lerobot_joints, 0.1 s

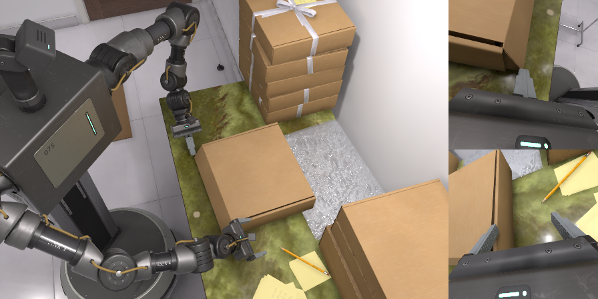R joints 55 -6 -77 46 -30 -9 -115, 613 173 83, 31 68 -67, 81 -56 -19, 110. L joints -2 80 -85 115 29 -3 -142, 228 382 40, 53 -46 -71, -66 -75 0, 0. Torso joints 811. Camera 844 -375 1491, -29 47 -83, 86 50 -2
{"right_j1.pos": 54.9, "right_j2.pos": -6.2, "right_j3.pos": -77.5, "right_j4.pos": 46.2, "right_j5.pos": -30.1, "right_j6.pos": -9.1, "right_j7.pos": -114.8, "right_grip.pos": 100, "left_j1.pos": -2.5, "left_j2.pos": 79.7, "left_j3.pos": -85.1, "left_j4.pos": 115.4, "left_j5.pos": 29.4, "left_j6.pos": -2.8, "left_j7.pos": -141.7, "left_grip.pos": 0, "t1.pos": 810.9}

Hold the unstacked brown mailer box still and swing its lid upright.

{"right_j1.pos": 54.8, "right_j2.pos": -7.4, "right_j3.pos": -79.0, "right_j4.pos": 44.3, "right_j5.pos": -29.3, "right_j6.pos": -10.4, "right_j7.pos": -116.1, "right_grip.pos": 100, "left_j1.pos": -2.4, "left_j2.pos": 80.0, "left_j3.pos": -85.0, "left_j4.pos": 116.3, "left_j5.pos": 29.5, "left_j6.pos": -3.0, "left_j7.pos": -141.9, "left_grip.pos": 0, "t1.pos": 810.2}
